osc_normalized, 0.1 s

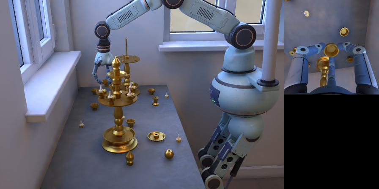R 637 -5 160, 0 -1 -100, 71 -70 1, 37, tips 0 -27 146, 22 13 146, -23 13 146. Base. Camera 525 1337 648, -5 -92 -39, -100 5 -1

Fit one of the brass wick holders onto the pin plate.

[0.000, 0.000, 0.000, 0.000, 0.000, 0.000, 0.69, 0.000, 0.000, 0.000, 0.000, 0.000, 0.000, 0.000, 0.000, 0.000, 0.001, -0.018, 0.000]
